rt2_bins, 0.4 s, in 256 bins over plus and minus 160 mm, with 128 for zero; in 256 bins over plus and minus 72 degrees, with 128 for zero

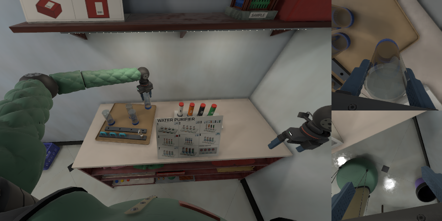R 438 -500 316, 0 0 -100, 0 -100 0, 110. L 831 246 199, 0 0 -100, 66 -75 0, 56. Base. Head 7 47. Camera 141 7 820, 67 8 -74, 12 -99 0

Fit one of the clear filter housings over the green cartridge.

0 128 128 128 128 128 128 0 128 76 179 128 128 137 157 128 128 128 128 128
